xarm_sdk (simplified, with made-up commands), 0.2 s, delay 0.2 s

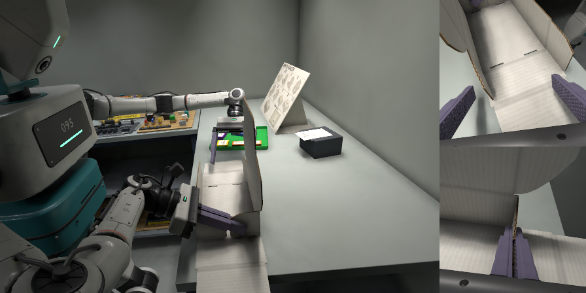R 528 -92 34, 87 0 -49, 0 -100 0, 3. L 528 226 45, -19 -71 -68, -97 26 -1, 128. Base. Camera 509 -562 467, -2 91 -42, 100 -2 -10
right.set_servo_cartesian([528.2, -91.7, 34.4, -179.7, -60.8, -0.2])
right.set_gripper_position(17)
left.set_servo_cartesian([527.6, 226.2, 44.9, -179.4, -47.1, -105.6])
left.set_gripper_position(847)
base.move(0.0, 0.0, 0.0)

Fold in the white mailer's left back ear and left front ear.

right.set_servo_cartesian([528.3, -91.8, 34.4, -179.6, -60.9, -0.3])
right.set_gripper_position(1)
left.set_servo_cartesian([492.3, 231.7, 44.5, -178.1, -44.7, -112.6])
left.set_gripper_position(850)
